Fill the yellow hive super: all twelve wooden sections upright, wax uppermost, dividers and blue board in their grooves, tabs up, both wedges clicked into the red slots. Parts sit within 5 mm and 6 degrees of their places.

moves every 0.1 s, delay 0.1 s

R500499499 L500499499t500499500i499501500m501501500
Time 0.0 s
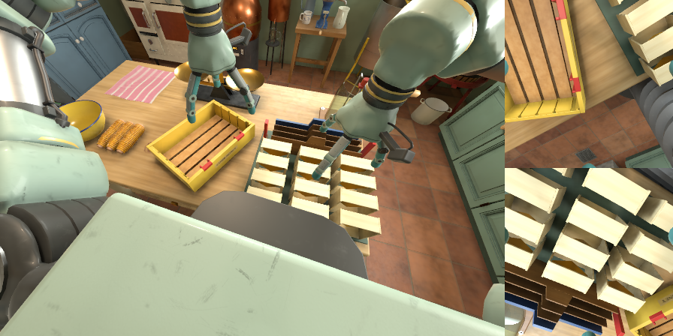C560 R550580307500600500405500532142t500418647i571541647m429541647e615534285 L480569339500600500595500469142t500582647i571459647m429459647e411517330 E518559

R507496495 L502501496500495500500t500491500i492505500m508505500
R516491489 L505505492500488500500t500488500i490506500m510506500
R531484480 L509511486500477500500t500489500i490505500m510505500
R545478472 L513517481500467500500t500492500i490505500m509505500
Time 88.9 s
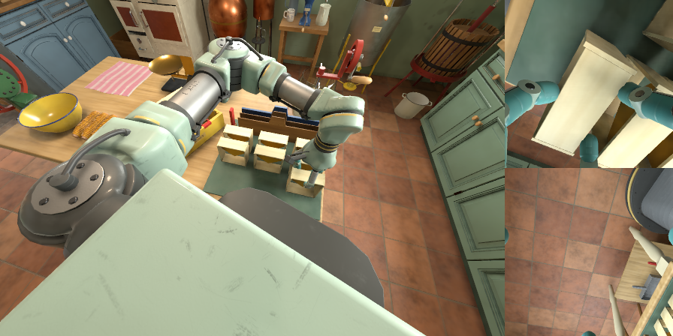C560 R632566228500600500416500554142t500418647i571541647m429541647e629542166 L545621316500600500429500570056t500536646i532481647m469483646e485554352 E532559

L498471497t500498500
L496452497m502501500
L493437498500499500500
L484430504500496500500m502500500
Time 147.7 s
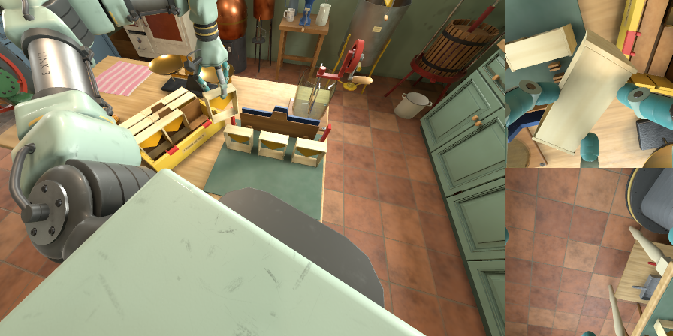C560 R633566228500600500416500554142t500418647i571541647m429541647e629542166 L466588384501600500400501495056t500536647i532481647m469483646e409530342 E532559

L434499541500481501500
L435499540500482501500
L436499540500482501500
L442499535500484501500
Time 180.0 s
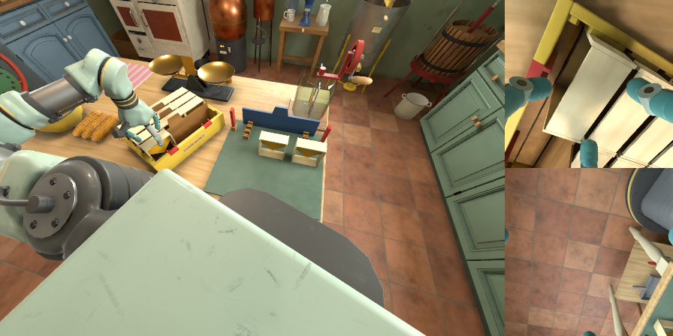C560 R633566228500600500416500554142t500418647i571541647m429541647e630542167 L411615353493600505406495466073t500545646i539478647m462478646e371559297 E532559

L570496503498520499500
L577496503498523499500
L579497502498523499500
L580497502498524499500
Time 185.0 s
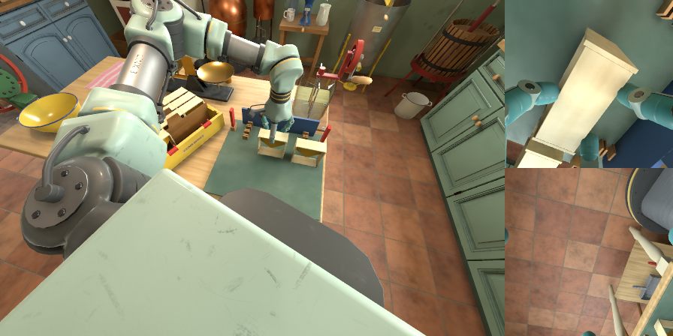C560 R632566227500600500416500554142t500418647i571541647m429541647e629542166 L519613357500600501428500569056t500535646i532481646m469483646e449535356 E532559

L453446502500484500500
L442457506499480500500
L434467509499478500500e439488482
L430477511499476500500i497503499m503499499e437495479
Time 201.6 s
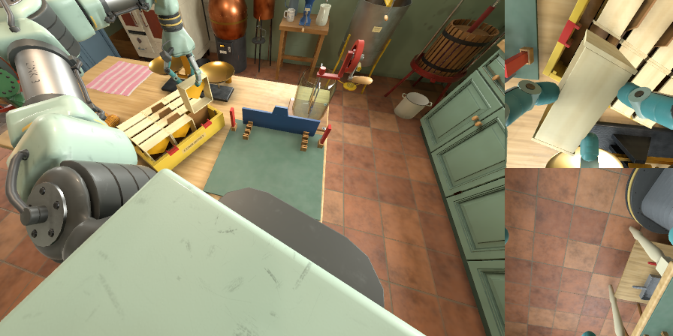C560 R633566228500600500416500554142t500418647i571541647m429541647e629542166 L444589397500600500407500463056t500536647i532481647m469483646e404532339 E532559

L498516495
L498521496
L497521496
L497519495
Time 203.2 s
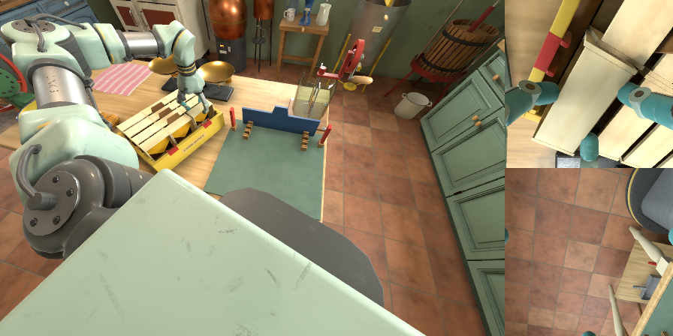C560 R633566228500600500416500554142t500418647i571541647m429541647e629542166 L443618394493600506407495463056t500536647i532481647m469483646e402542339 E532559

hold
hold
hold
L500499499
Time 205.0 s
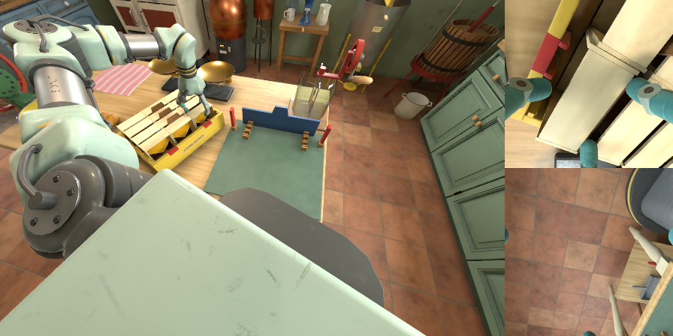C560 R633566228500600500416500554142t500418647i571541647m429541647e629542166 L443619394493600506407495463074t500545647i539477647m461478646e402542339 E532559

L498494500
L498492500
L498490500
L498485500
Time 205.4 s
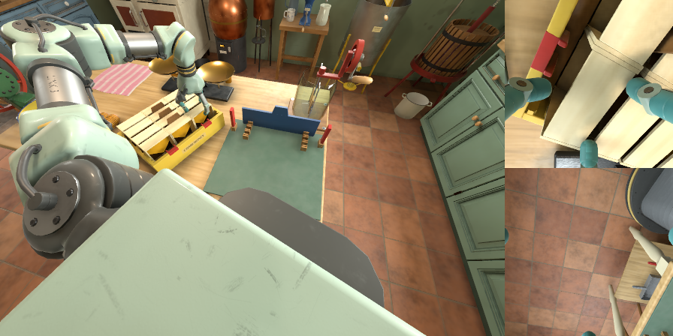C560 R633566228500600500416500554142t500418647i571541647m429541647e629542166 L443617394493600506407496463074t500545647i539477647m461478646e402542339 E532559

L508484499500503500500
L524486499499509500500
L542490498499516500500
L557493498498522499500
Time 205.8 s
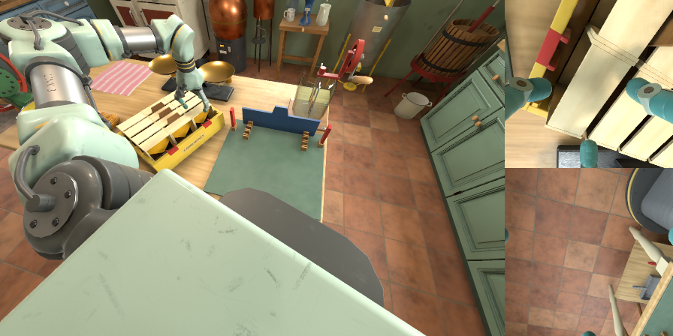C560 R633566228500600500416500554142t500418647i571541647m429541647e630542167 L446613395493600506406496467074t500545647i539477647m461478646e405540341 E532559

L565495497498525499500
L569495497498526499500
L569495497498526499500
L569494497498527499500
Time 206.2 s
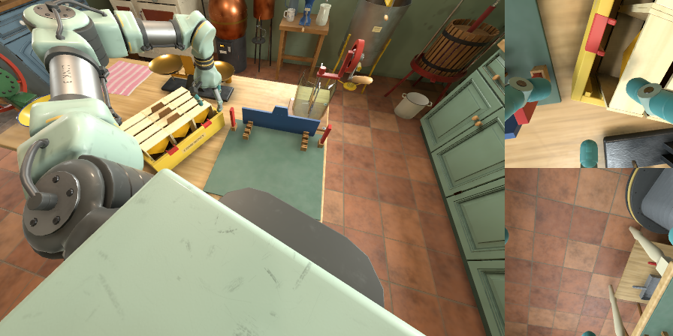C560 R633566228500600500416500554142t500418647i571541647m429541647e629542166 L465612394495600505400495492074t500545647i539477647m461478646e417538347 E532559

L569494498498527499500e555490520
L570494497498527499500e559492519
L570494498498527499500
L570494497498527499500
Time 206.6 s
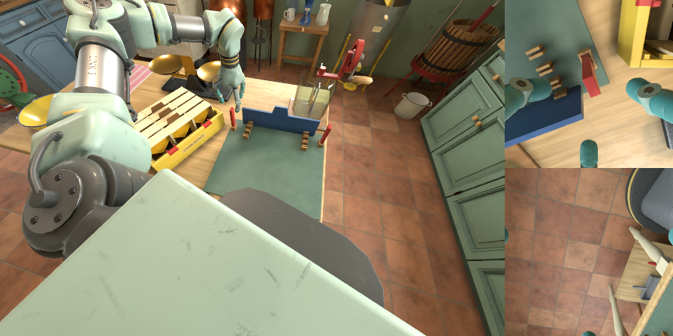C560 R632566227500600500416500554142t500418647i571541647m429541647e629542166 L486611394497600504402496520074t500545647i539477647m461478646e433535353 E532559

L570495498498527499500
L570495497498526499500
L569495498498526499500
L568494498498526498500
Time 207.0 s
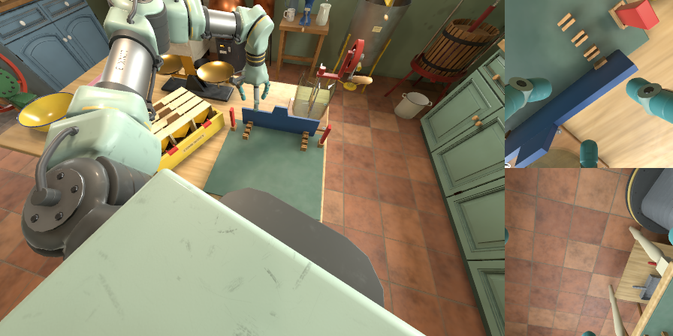C560 R632566227500600500416500554142t500418647i571541647m429541647e629542166 L510609393498600502413498549074t500545647i539477647m461478646e452535356 E532559

L562495497498524499500
L551495497499520499500
L536496498499514499500
L520498499500508499500
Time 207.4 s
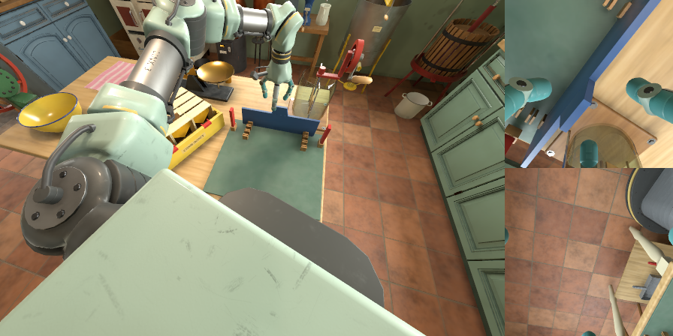C560 R632566227500600500416500554142t500418647i571541647m429541647e629542166 L526608392499600500425499566074t500545647i539477647m461478646e468536355 E532559

hold
L501499499
hold
hold
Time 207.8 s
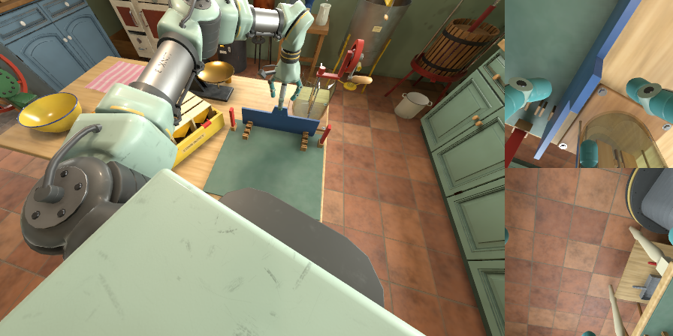C560 R632566227500600500416500554142t500418647i571541647m429541647e629542166 L529608392500600500429500570074t500545647i539477647m461478646e470536355 E532559

hold
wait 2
L497499500
hold
hold
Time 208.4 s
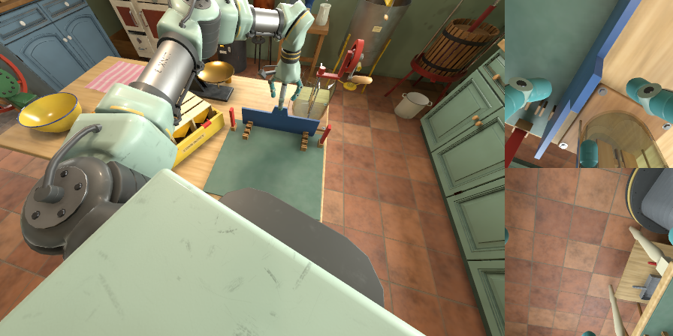C560 R632566227500600500416500554142t500418647i571541647m429541647e629542166 L529608392500600500428500570074t500545647i539477647m461478646e470536355 E532559

hold
hold
L498501500t500492500i493505500m507504500
L499504500t500488500i490506500m510506500
L499507500t500488500i489506500m510506500
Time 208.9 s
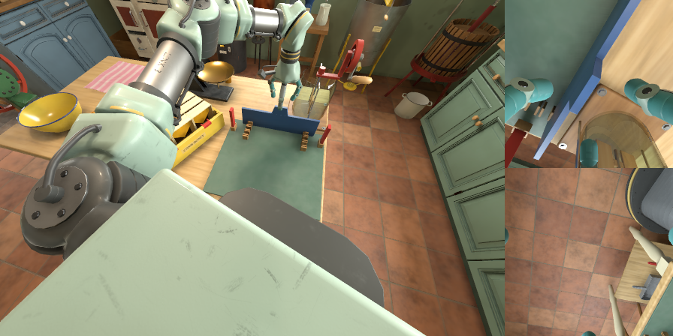C560 R632566227500600500416500554142t500418647i571541647m429541647e629542166 L529609393500600500428500570057t500536647i532482647m468481646e470536355 E532559

L499508499t500488500i489506500m510506500
L499510499t500490500i490506500m510506500
L499513499t500497499i496503498m504502499
L498517499t500497500i497502500m502501500
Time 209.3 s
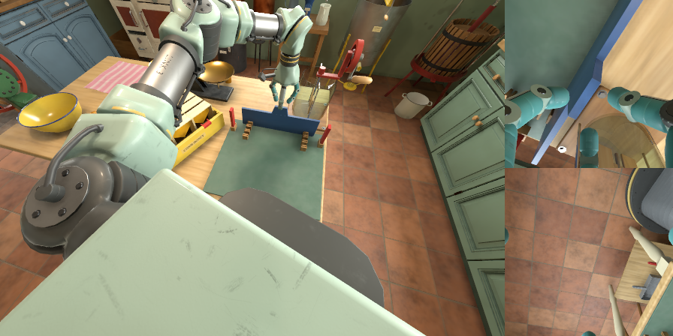C560 R632566227500600500416500554142t500418647i571541647m429541647e629542166 L529611393500600500429500570036t500526646i522487647m477487646e471538355 E532559

L498519499i497501499m502501499
L498515499t500497499i496502499m503502499
Lt500499500i499501500m501500500
Lt500498499i498502499m502501499
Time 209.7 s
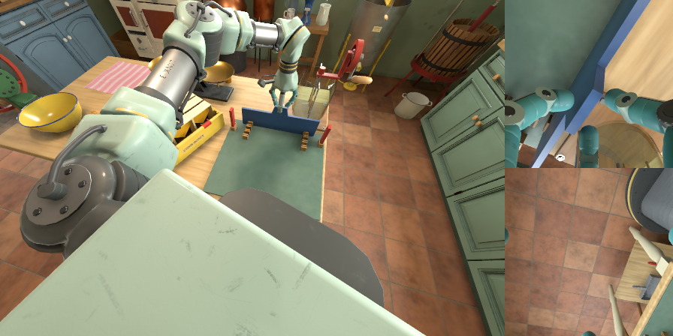C560 R632566227500600500416500554142t500418647i571541647m429541647e629542166 L529617393500600500428500570032t500524646i520489646m478488645e471541355 E532559

Lt500500501i501499501m501500501
Lt500499500i498501500m502501500
Lt500499500i498501500
Lt500497500i498501500m502501500
Lt500496501i497502501m503502501
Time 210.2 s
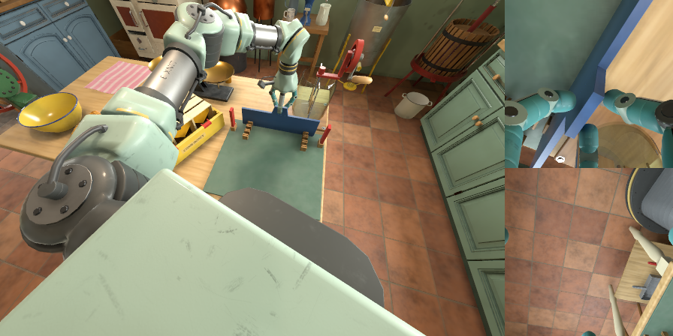C560 R632566227500600500416500554142t500418647i571541647m429541647e629542166 L529617392500600500428500570028t500522646i518490646m480488646e471542355 E532559

Lt500496501
Lt500495500i496502500m503502500
Lt500494500i495503500m504503500
Lt500494500i495503500m504503500
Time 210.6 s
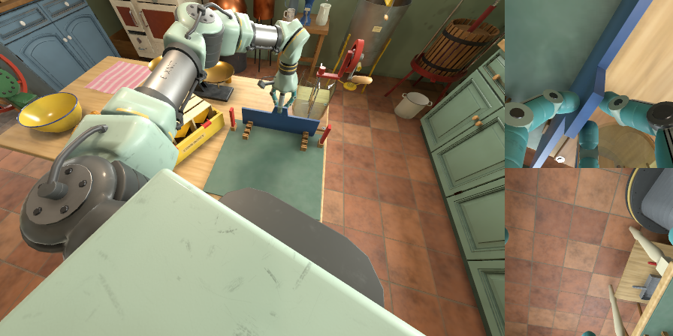C560 R632566227500600500416500554142t500418647i571541647m429541647e629542166 L529617392500600500428500570019t500516647i515492647m484491647e471542355 E532559

Lt500495500i498501500m504502500
Lt500494499i500500499m505502500
Lt500493499m505502500
Lt500493499m505503500
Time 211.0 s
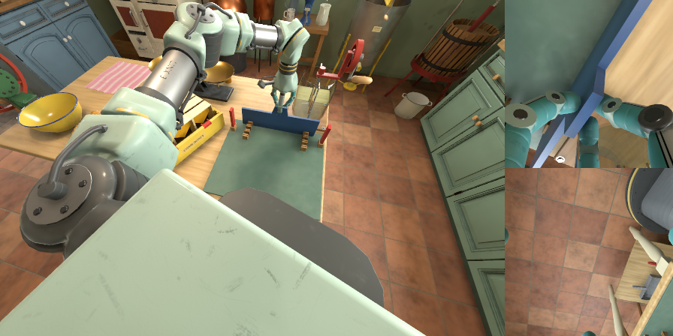C560 R632566227500600500416500554142t500418647i571541647m429541647e629542166 L529617393500600500429500570011t500510647i516491647m489494647e471541355 E532559

Lt500494499m505503499
Lt500495499m505503499
Li498501499m505503500
Lt500498499i497502499m501501500
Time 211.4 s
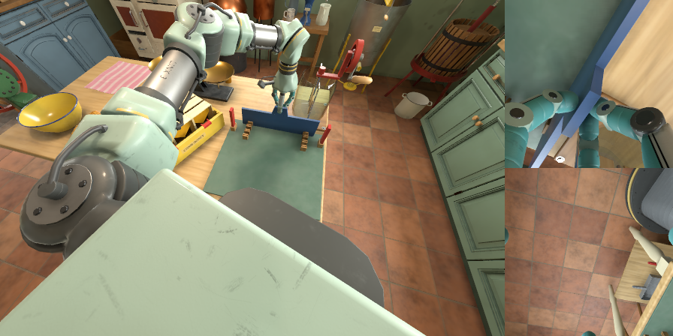C560 R632566227500600500416500554142t500418647i571541647m429541647e629542166 L529617393500600500429500570007t500507648i517490647m493496648e471541355 E532559

Lt500492496i490506495m508504495
Lt500487492i483510490m514508489
L499497499t500484490i479512487m518510486
L499486500
L499471500t500490494i486509492m511507492
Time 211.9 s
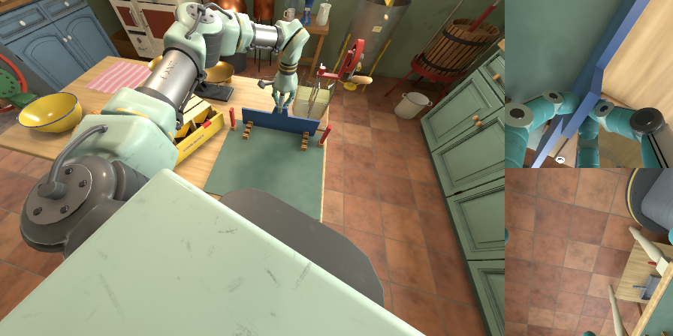C560 R632566227500600500416500554142t500418647i571541647m429541647e629542166 L529616392500600500429500570004t500506646i515490647m494496646e471541355 E532559

L499452500
L497437499t500489494i485510492m512507492
L494427498500499500500t500487493i483511490m514508490
L487425496500497500500t500486492i481512489m516509489
